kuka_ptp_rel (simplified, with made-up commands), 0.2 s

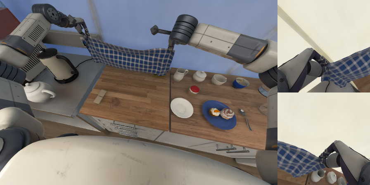R joints 95 29 -86 100 -139 84 -101, 657 -79 294, 31 -4 -95, 94 -11 32, 0, tips 15 39 126, 24 48 125, 6 50 126, -10 43 56, -22 42 51. L joints 80 60 -63 67 82 -50 -4, 722 475 291, 31 -5 -95, -94 11 -31, 0, tips 16 -36 125, 26 -49 125, 6 -50 126, -10 -43 56, -22 -42 51. Torso joints 759. Base. Camera 121 13 589, 55 10 -83, 17 -98 0

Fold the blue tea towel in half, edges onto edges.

R: PTP_REL {A1 -0.07, A2 -0.79, A3 -0.35, A4 -1.39, A5 -1.10, A6 -0.53, A7 0.19}
L: PTP_REL {A1 0.07, A2 -1.83, A3 0.69, A4 -3.26, A5 1.15, A6 0.61, A7 -2.95}
